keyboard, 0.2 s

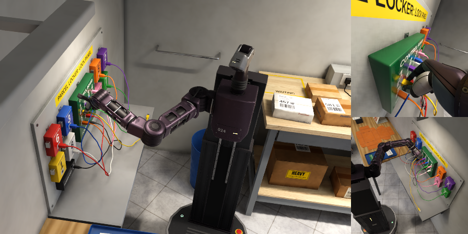R -334 994 1353, -49 87 3, 3 -2 100, 2, tips 13 29 104, 13 50 105, 5 37 53, -9 36 47, -19 35 43. Base. Camera 2152, 5 59 80, 100 -8 0

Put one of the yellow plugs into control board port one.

> a2 s1 j3 x2
